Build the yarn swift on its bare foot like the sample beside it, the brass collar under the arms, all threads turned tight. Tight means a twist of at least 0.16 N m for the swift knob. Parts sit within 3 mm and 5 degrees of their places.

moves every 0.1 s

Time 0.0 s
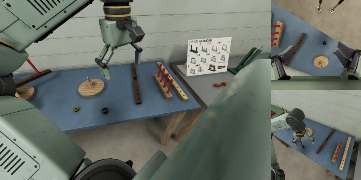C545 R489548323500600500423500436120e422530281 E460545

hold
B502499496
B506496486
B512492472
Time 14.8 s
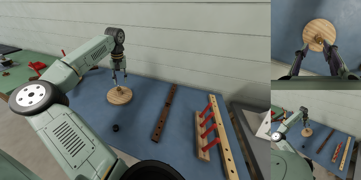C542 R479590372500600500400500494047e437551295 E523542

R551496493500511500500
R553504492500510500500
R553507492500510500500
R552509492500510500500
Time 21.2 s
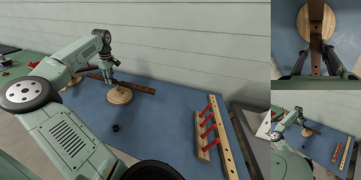C542 R460593378500600500462500408031e437546291 E523542

hold
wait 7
R500500500
R500501500
R500502500
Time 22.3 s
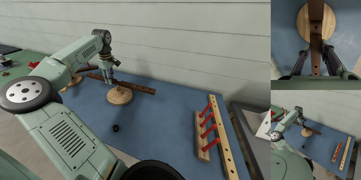C542 R460593378500600500462500408031e437546291 E523542

R500504500
R500505500
R500505499
R500505499
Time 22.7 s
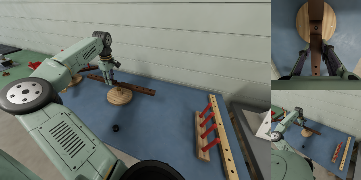C542 R460595378500600500462500408031e436547291 E523542

R500505500
R500505500
R501505500
R500505500
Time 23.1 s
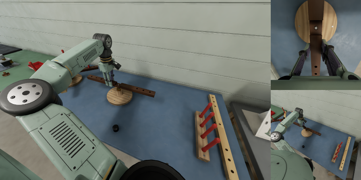C542 R460597377500600500462500408031e436548291 E523542

R500505500
R500505500
R500505500
R500505500
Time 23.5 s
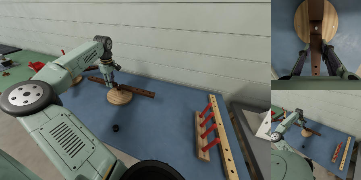C542 R460600378500600500462500408031e435549291 E523542

R500506500
R500506500
R500505500
R500504500
